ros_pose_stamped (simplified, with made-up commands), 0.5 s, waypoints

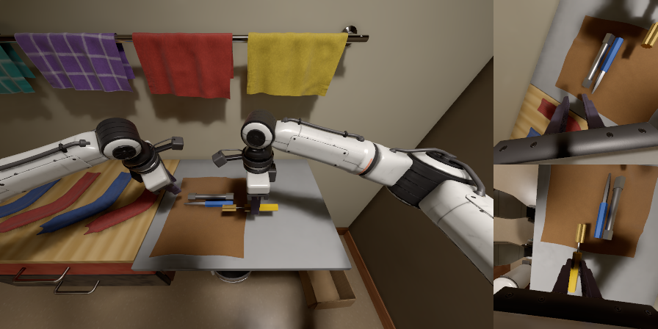R 435 -23 836, 0 0 -100, 100 1 0, 21. L 506 238 846, 37 1 -93, -77 -55 -31, 32. Base. Head 0 42. Camera 154 0 1256, 74 0 -67, 0 -100 0
right_pose: {position: {x: 0.4347, y: -0.0227, z: 0.8360}, orientation: {x: -0.702, y: -0.712, z: 0.000, w: 0.002}}
right_gripper: {position: 0.0208}
left_pose: {position: {x: 0.5064, y: 0.2383, z: 0.8459}, orientation: {x: -0.865, y: 0.465, z: -0.162, w: 0.094}}
left_gripper: {position: 0.0321}
base: {forward: 0.0000, left: 0.0000, turn_left: 0.000}
head: {pan: 0.002, tilt: 0.733}

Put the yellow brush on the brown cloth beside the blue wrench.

right_pose: {position: {x: 0.4582, y: 0.0258, z: 0.8383}, orientation: {x: -0.705, y: -0.710, z: -0.003, w: -0.001}}
right_gripper: {position: 0.0160}
left_pose: {position: {x: 0.5354, y: 0.2767, z: 0.8483}, orientation: {x: -0.940, y: 0.310, z: -0.132, w: 0.055}}
left_gripper: {position: 0.0351}
